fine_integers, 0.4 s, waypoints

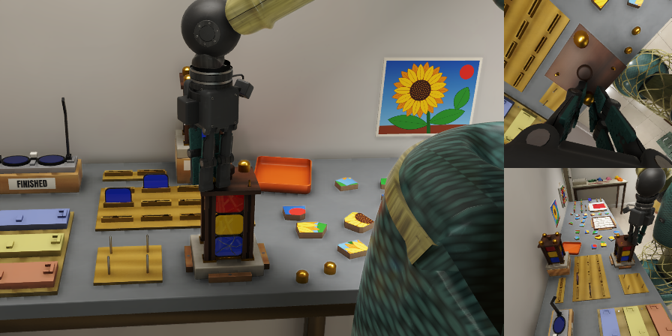R 523 259 975, 0 0 -100, -93 -36 0, 16. Base. Camera -481 383 1426, 90 -17 -40, -17 -98 3
52309,25878,97545,25876,-17784,34,1642,0,0,0

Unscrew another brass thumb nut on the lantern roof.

52304,25947,97535,30974,-5263,-81,754,1,2,1
